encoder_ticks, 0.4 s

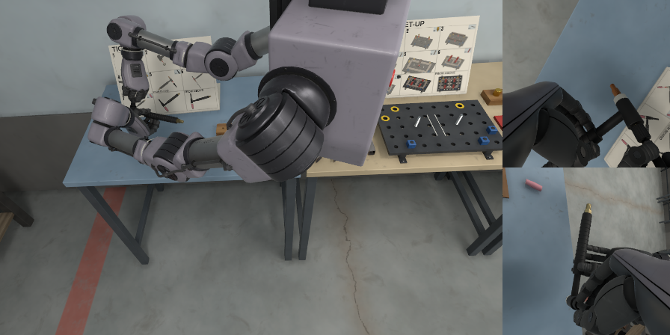R joints 55 -10 51 20 -101 -143, 682 -117 1122, 57 11 -82, -71 56 -42, 7, tips 15 33 124, 21 56 125, 5 53 126, -11 40 66, -27 38 59. L joints 46 -11 37 -152 76 -87, 630 -94 1067, 5 -95 -30, -4 -30 95, 14, tips 16 -31 124, 22 -61 126, 5 -60 125, -12 -60 121, -30 -55 109. Torso joints 642. Base. Camera -70 531 1803, 29 -56 -78, -92 -38 -7
2677,1939,2632,2271,897,423,7,15,33,124,21,56,125,5,53,126,-11,40,66,-27,38,59,2571,1926,2473,317,2914,1062,14,16,-31,124,22,-61,126,5,-60,125,-12,-60,121,-30,-55,109,642,0,0,2048

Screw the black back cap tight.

2708,1954,2577,2325,987,955,0,16,43,122,21,50,123,5,50,123,-11,40,61,-27,38,56,2571,1926,2473,317,2914,1062,0,21,-68,106,20,-37,115,5,-48,119,-13,-56,121,-30,-55,109,642,0,0,2048
